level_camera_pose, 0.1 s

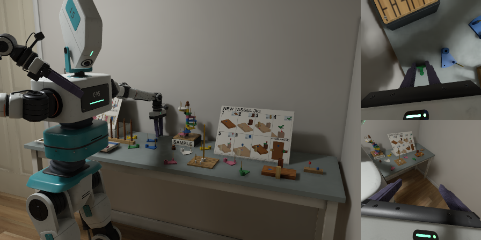R -355 166 1091, 75 60 28, 37 -3 -93, 128. L -137 612 2091, 7 100 -5, -56 0 -83, 31. Base. Camera 1435, 0 24 97, 100 -1 0
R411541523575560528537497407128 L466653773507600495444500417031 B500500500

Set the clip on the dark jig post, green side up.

L467647767509599494444500417021
